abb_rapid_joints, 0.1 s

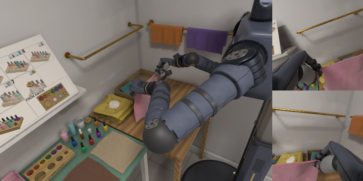R joints 12 20 -44 131 -26 -83 87, 489 -78 287, 54 34 -77, 78 -54 30, 0, tips 16 41 124, 22 51 126, 4 46 125, -13 47 122, -28 49 109. L joints 60 59 -89 130 -5 -52 105, 510 125 287, 40 -38 -83, -90 1 -44, 0, tips 16 -40 123, 23 -53 126, 6 -48 125, -13 -47 122, -27 -48 109. Torso joints 850. Base. Camera 95 819 858, 43 -70 -58, -88 -47 -8
T_ROB_R: MoveAbsJ [11.6,19.8,-44.0,131.2,-26.4,-83.0,86.5], vmax, fine, tool0;
T_ROB_R: g_MoveTo 0.0;
T_ROB_R: Set_thumb [15.6,40.5,124.4];
T_ROB_R: Set_index [21.8,51.4,126.0];
T_ROB_R: Set_middle [3.6,45.7,124.6];
T_ROB_R: Set_ring [-13.0,47.1,121.6];
T_ROB_R: Set_little [-27.6,49.2,109.0];
T_ROB_L: MoveAbsJ [60.0,59.3,-89.3,129.5,-5.4,-52.2,105.0], vmax, fine, tool0;
T_ROB_L: g_MoveTo 0.0;
T_ROB_L: Set_thumb [16.4,-40.4,123.4];
T_ROB_L: Set_index [22.7,-52.6,126.4];
T_ROB_L: Set_middle [6.1,-47.9,125.0];
T_ROB_L: Set_ring [-12.5,-47.2,121.9];
T_ROB_L: Set_little [-27.1,-48.5,109.0];
Set_torso [849.9];
Set_base [0.0,0.0,0.0];

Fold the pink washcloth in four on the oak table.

T_ROB_R: MoveAbsJ [9.5,20.0,-45.2,132.7,-28.6,-83.7,86.6], vmax, fine, tool0;
T_ROB_R: Set_thumb [21.5,82.3,98.9];
T_ROB_R: Set_index [18.2,25.1,112.5];
T_ROB_R: Set_middle [5.5,35.1,118.1];
T_ROB_R: Set_little [-27.6,49.3,109.0];
T_ROB_L: MoveAbsJ [57.7,59.9,-89.6,131.3,-8.0,-53.7,105.5], vmax, fine, tool0;
T_ROB_L: Set_thumb [20.7,-79.3,99.9];
T_ROB_L: Set_index [17.5,-24.9,111.8];
T_ROB_L: Set_middle [4.9,-37.1,117.9];
T_ROB_L: Set_little [-27.5,-49.3,109.0];
